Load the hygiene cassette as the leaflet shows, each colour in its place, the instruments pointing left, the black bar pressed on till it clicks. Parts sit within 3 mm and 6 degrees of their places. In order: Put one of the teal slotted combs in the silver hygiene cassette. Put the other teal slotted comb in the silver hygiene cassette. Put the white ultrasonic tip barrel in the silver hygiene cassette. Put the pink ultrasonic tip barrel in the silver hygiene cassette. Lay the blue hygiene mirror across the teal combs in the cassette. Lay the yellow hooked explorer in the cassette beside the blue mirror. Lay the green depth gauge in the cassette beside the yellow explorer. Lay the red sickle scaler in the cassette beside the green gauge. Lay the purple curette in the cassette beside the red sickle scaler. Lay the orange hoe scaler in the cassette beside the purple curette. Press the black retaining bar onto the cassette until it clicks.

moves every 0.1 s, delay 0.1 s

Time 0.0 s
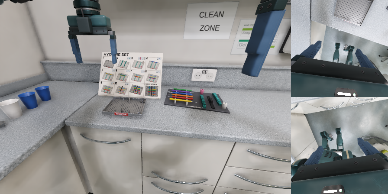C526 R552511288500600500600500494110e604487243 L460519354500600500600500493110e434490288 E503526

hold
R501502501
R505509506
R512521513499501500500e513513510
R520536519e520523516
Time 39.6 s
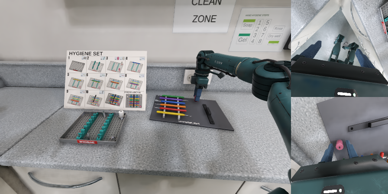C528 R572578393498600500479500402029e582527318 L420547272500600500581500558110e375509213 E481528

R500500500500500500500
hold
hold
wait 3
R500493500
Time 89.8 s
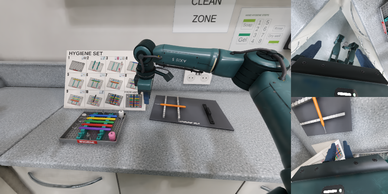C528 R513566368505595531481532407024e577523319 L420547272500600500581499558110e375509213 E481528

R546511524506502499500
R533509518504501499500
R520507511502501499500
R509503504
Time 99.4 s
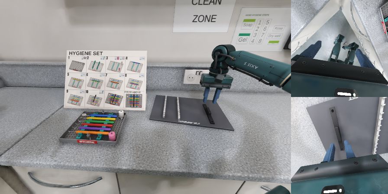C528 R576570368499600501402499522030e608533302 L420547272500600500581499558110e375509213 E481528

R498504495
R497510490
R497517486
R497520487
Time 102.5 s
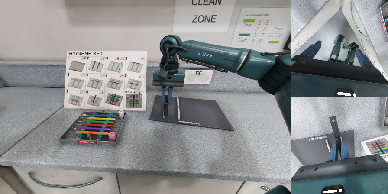C528 R511562352500600500401500515011e580521318 L420547272500600500581500558110e375509213 E481528

R432502488500498500500
R432503488501497501500
R432505488501497501500
R432507488
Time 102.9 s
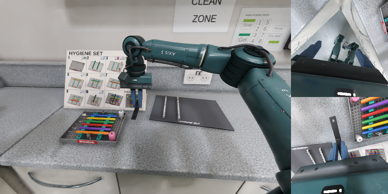C528 R486563348500600500401500512011e555519322 L420547272500600500581500558110e375509213 E481528

R433509488500498501500
R438510489500498501500
R445510491500498500500
R460508493
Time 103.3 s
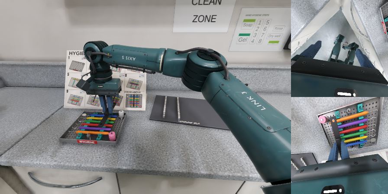C528 R457568343500600499400500509011e529521320 L420547272500600500581500558110e375509213 E481528

R476506496501499501500
R490503500
hold
hold
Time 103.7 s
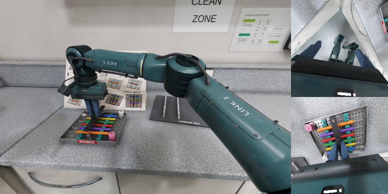C528 R453569343499600499400499508011e523523318 L420547272500600500581500558110e375509213 E481528

hold
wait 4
R500505500
R500510500500500499500
R500513500
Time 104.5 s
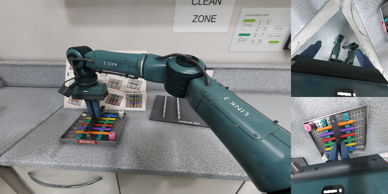C528 R453571343499600499400499508011e523524318 L420547272500600500581500558110e375509213 E481528

R500511500
R500510500
R500511501
R500511501
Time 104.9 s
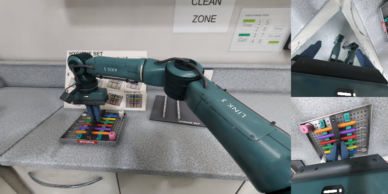C528 R452575343500600499400500508011e523526319 L420547272500600500581499558110e375509213 E481528

R500512501
hold
hold
R500508501
R500504501
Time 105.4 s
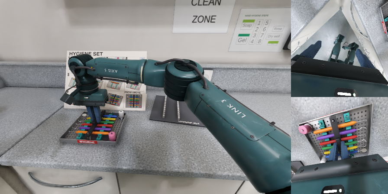C528 R452575343499600500400499508011e523526319 L420547272500600500581499558110e375509213 E481528

R500501501
R501498501
R501497502
hold
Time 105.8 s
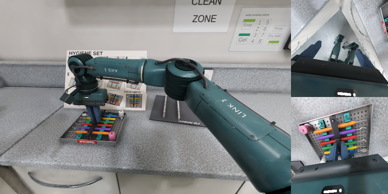C528 R453575343500600500400500508011e524525319 L420547272500600500581499558110e375509213 E481528

R500497501
hold
R500497500500500500515
hold
hold
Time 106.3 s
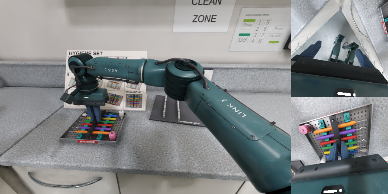C528 R453574343499600500400499508020e524525319 L420547272500600500581500558110e375509213 E481528

hold
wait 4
R500501500
hold
hold
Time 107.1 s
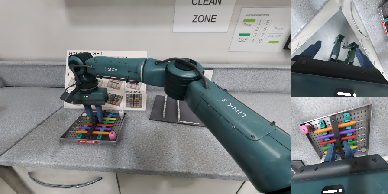C528 R453575343500600500400500508026e523525319 L420547272500600500581500558110e375509213 E481528

hold
R500493500
R500484499500500500540
R501472498500500500540
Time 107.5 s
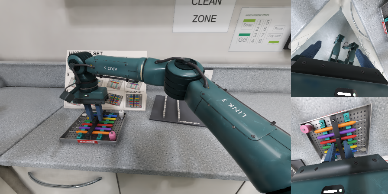C528 R453570343500600499400500508036e523524318 L420547272500600500581499558110e375509213 E481528

R504463495500500500538
R513457485
R522457475e526471498
R526461471
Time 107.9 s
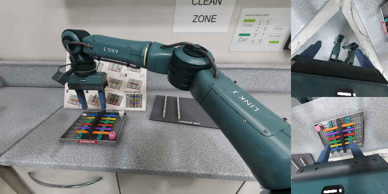C528 R458555336499600500400499508068e529514317 L420547272500600500581499558110e375509213 E481528

R525467472
R519476479
R512486486
R506494493
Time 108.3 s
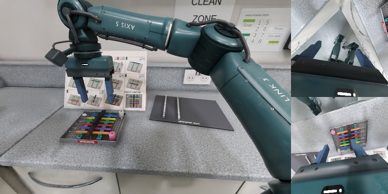C528 R466544327499600500400499508070e538508316 L420547272500600500581499558110e375509213 E481528

hold
hold
hold
hold
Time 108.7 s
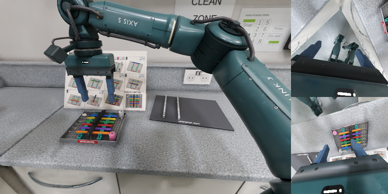C528 R466543326500600500400500508070e538507316 L420547272500600500581499558110e375509213 E481528

hold
hold
hold
hold
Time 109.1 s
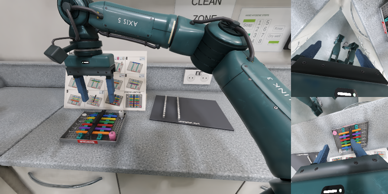C528 R466543327500600500400500508070e538507316 L420547272500600500581499558110e375509213 E481528

hold
hold
hold
hold
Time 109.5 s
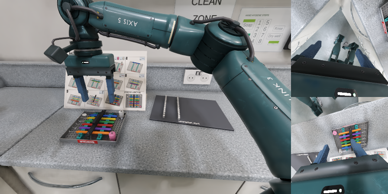C528 R466543327500600500400500508070e538507316 L420547272500600500581500558110e375509213 E481528

done
